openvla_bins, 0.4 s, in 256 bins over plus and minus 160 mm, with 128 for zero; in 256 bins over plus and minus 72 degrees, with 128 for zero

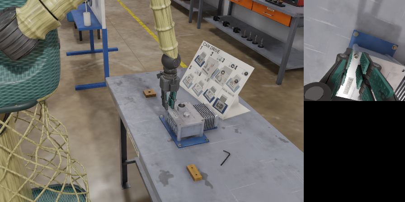R 79 15 1487, -3 85 52, 93 -16 32, 19. Base. Camera 1757, 3 -86 -52

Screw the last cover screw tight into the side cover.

133 125 134 130 53 82 43 128 128 128
